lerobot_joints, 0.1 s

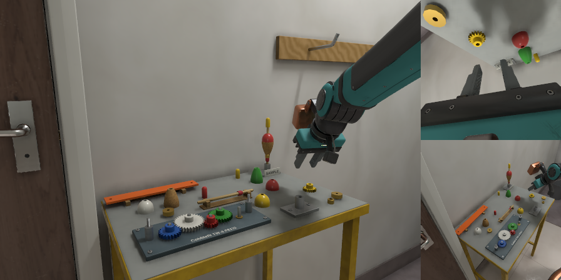R joints -5 -9 122 10 28 -14, 676 72 87, 62 14 -78, -21 98 0, 36. Camera -78 287 289, 98 7 -17, 6 -100 -2
{"j1.pos": -4.9, "j2.pos": -8.7, "j3.pos": 121.7, "j4.pos": 10.0, "j5.pos": 28.3, "j6.pos": -14.3, "grip.pos": 33}

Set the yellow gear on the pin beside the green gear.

{"j1.pos": -3.0, "j2.pos": -7.0, "j3.pos": 122.0, "j4.pos": 12.2, "j5.pos": 26.3, "j6.pos": -17.7, "grip.pos": 33}
